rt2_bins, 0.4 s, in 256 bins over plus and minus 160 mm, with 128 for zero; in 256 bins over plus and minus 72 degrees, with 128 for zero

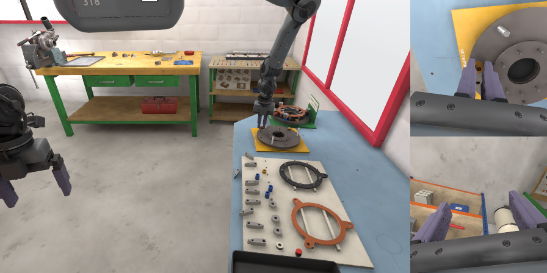R 308 -243 259, 0 0 -100, 0 100 0, 94. L -118 567 69, 0 0 -100, 58 81 0, 14. Base. Camera 753 -5 613, -82 25 -52, 30 95 -1

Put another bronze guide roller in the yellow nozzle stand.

0 128 128 128 128 128 128 0 127 128 121 128 128 129 254 128 128 128
